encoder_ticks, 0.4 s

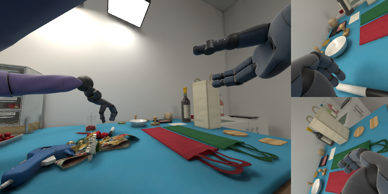R joints 105 34 -75 143 -151 86 6, 503 -19 224, 47 88 -7, 79 -45 -40, 83, tips 17 -11 104, 26 92 107, 7 92 107. L joints 99 64 -73 87 79 -59 13, 669 405 73, 7 -5 -100, -98 18 -7, 32, tips 17 -16 106, 26 -64 107, 7 -64 107. Torso joints 158. Camera 271 34 144, 92 37 8, 38 -93 0
3247,2430,1192,3672,332,3030,2119,83,17,-11,104,26,92,107,7,92,107,3171,2781,1218,3037,2949,1374,2199,32,17,-16,106,26,-64,107,7,-64,107,158

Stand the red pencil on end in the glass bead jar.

3247,2430,1192,3672,332,3029,2119,83,17,-11,104,26,92,107,7,92,107,3175,2803,1213,3125,2795,1324,2488,32,17,-16,106,26,-64,106,7,-64,107,158
